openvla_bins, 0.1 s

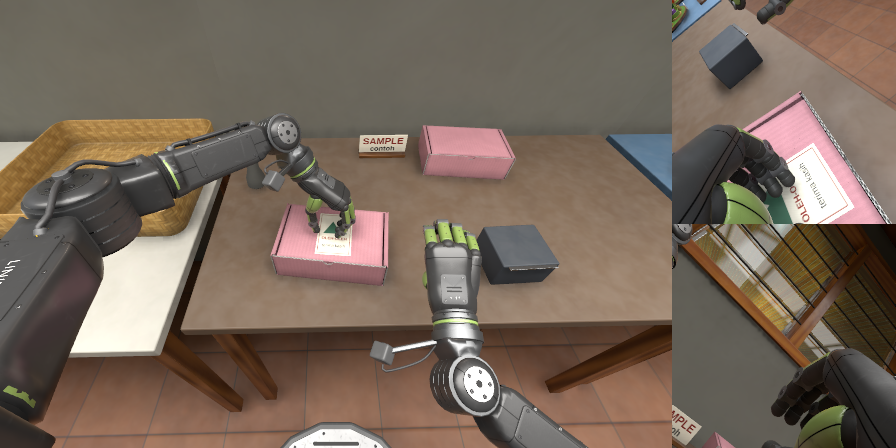R 163 30 517, 12 -39 91, -6 -92 -39, 21, tips 15 29 124, 21 65 125, 4 65 125, -13 65 122, -28 67 109. L -18 12 642, -9 73 68, -99 -15 3, 31, tips 15 -24 124, 21 -70 125, 4 -69 125, -13 -71 122, -27 -73 109. Base. Head 0 49. Camera 592, 0 -66 -75

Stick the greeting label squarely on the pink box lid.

128 128 127 128 128 128 56 128 128 128 128 128 128 128 128 128 128 128 128 128 128 128 127 134 124 128 128 128 83 128 128 128 128 128 128 128 127 128 128 128 128 128 128 128 128 128 128 128 128
